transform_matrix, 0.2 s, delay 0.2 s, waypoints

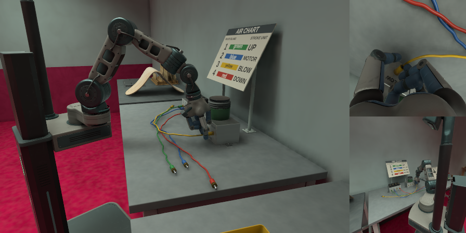R 405 -455 49, 22 -12 -97, 48 88 0, 14, tips 0 -35 157, -16 0 128, 0 -1 148, 23 0 96. Base. Camera -270 -1094 420, 60 74 -31, 77 -63 -1
matrix: -0.852 0.476 0.218 0.405 0.462 0.879 -0.116 -0.455 -0.247 0.002 -0.969 0.049; gripper: 0.014; thumb: 0.000 -0.035 0.157; index: -0.016 0.000 0.128; middle: 0.000 -0.001 0.148; ring: 0.023 0.000 0.096
base: 0.000 0.000 0.000

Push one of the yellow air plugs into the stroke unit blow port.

matrix: -0.846 0.488 0.217 0.400 0.473 0.873 -0.119 -0.453 -0.247 0.002 -0.969 0.059; gripper: 0.012; thumb: 0.000 -0.034 0.157; index: -0.018 0.000 0.125; middle: 0.000 -0.004 0.147; ring: 0.023 0.000 0.098
base: 0.000 0.000 0.001
